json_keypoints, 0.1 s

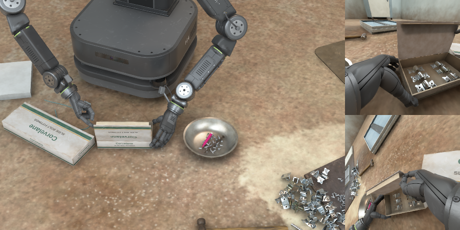R 447 54 139, -32 91 -26, 78 10 -62, 0, tips 27 66 80, 24 93 102, 5 34 54, -8 32 49, -18 32 46. L 373 223 24, 26 -62 -74, -92 -39 0, 81, tips 13 13 101, 18 -98 100, 3 -93 103, -10 -90 102, -23 -88 85. Camera 1614 775 1482, -66 -25 -71, -36 93 1
{"right": {"points": [485.3, -55.6, 170.4, 439.0, 52.7, 145.2, 454.6, 54.6, 132.8], "thumb": [27.3, 65.6, 79.5], "index": [24.1, 92.7, 102.3], "middle": [4.7, 33.9, 53.6], "ring": [-8.3, 31.7, 49.1], "little": [-18.0, 31.7, 45.6]}, "left": {"points": [341.9, 297.3, 113.3, 326.7, 203.7, 24.2, 419.4, 242.9, 24.0], "thumb": [13.4, 12.7, 101.2], "index": [17.7, -97.5, 99.7], "middle": [3.2, -92.9, 102.6], "ring": [-10.4, -90.1, 102.4], "little": [-23.5, -87.8, 85.5]}}

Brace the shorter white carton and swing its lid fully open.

{"right": {"points": [516.0, -41.8, 155.1, 472.1, 66.7, 126.8, 488.3, 68.4, 115.2], "thumb": [27.1, 65.4, 79.4], "index": [24.2, 92.7, 102.3], "middle": [4.7, 33.9, 53.5], "ring": [-8.4, 31.7, 48.9], "little": [-17.8, 31.8, 45.5]}, "left": {"points": [342.1, 297.2, 113.0, 326.9, 203.6, 23.9, 419.6, 242.7, 23.8], "thumb": [12.2, 8.7, 102.3], "index": [17.5, -90.3, 102.7], "middle": [3.4, -92.0, 102.8], "ring": [-10.4, -90.1, 102.5], "little": [-23.6, -87.8, 85.5]}}
